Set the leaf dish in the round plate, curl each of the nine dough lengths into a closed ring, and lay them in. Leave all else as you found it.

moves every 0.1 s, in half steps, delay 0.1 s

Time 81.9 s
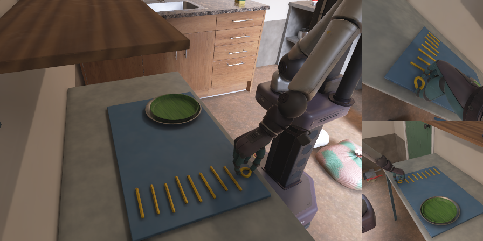C537 R548639378500600500405500470019t515523625i515571626m507544575r490540566l479540559e619520425

Rm500500497r500501498l500500498
Rt500503499i500496499
Rm500500497r500501498l500500498
hold
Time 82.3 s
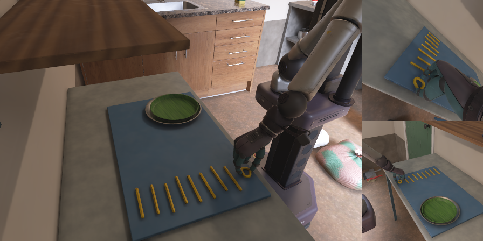C537 R548639378500600500405500470015t515525624i515566625m507544572r491541564l479540558e619520425

Rr499500499
hold
Rr500500499
hold
R500496502t500498501i500502501
R500494502t500492501i500509501m500500502r500500501l500500501
R500488502t500485501i500516501r500500502l500500502
R500482502t500486500i500516500m499500502
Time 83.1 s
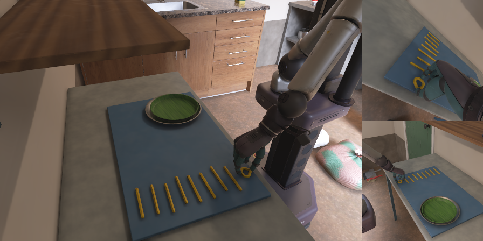C537 R548638379500600500405500470021t515522625i515571625m507544572r490541563l479540557e619520425

R502482502m499500502r500500502
Rl500499501
Ri500501500
R500498502
